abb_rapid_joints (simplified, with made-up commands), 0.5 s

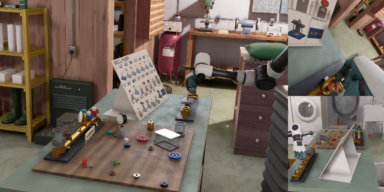R joints 11 39 83 1 -85 65, 415 -591 952, -9 -6 -99, 31 -95 3, 12, tips 17 28 107, 18 64 108, 6 45 64, -10 43 57, -21 41 51. Torso joints 446. Base. Camera 664 1329 1482, 0 -96 -28, -100 -1 4
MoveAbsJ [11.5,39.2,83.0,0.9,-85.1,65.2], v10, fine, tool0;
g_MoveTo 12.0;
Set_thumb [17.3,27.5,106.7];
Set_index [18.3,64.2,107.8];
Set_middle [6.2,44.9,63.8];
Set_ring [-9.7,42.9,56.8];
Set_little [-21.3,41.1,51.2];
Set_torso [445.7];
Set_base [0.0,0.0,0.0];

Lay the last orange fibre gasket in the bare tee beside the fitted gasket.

MoveAbsJ [11.7,38.1,81.3,-0.3,-83.9,64.9], v30, fine, tool0;
g_MoveTo 0.0;
Set_thumb [17.0,29.6,104.9];
Set_index [18.9,59.2,105.8];
Set_middle [6.2,44.9,63.7];
Set_ring [-9.9,43.1,56.7];
Set_little [-21.0,41.2,51.1];
